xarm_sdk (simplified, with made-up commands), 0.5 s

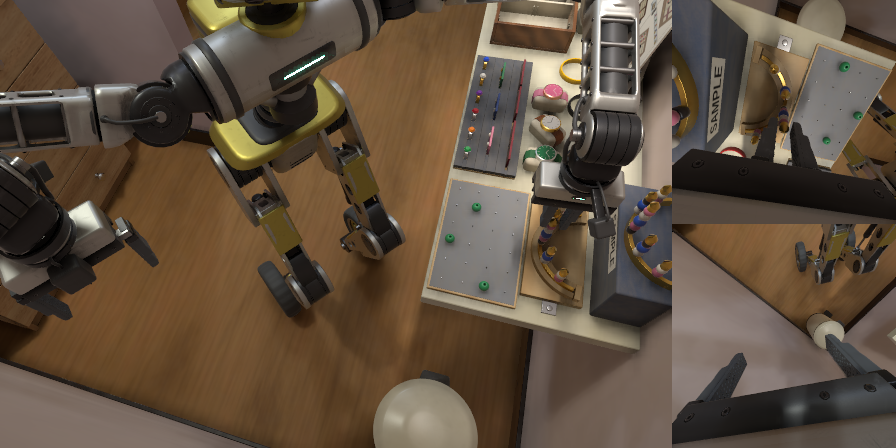R 252 -392 271, 0 0 -100, 0 100 0, 110. L 487 212 109, 0 0 -100, -74 -68 0, 19. Base. Camera 627 -238 812, -43 20 -88, 56 82 -9
right.set_servo_cartesian([252.0, -392.0, 271.4, -180.0, 0.0, -180.0])
right.set_gripper_position(850)
left.set_servo_cartesian([486.6, 211.7, 108.7, 179.9, 0.1, -47.5])
left.set_gripper_position(148)
base.move(0.0, 0.0, 0.0)

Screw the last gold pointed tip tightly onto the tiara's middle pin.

right.set_servo_cartesian([251.9, -391.9, 271.6, -180.0, 0.0, -180.0])
left.set_servo_cartesian([486.4, 211.6, 108.8, 179.8, 0.0, 17.0])
base.move(-0.3, 0.0, 0.0)
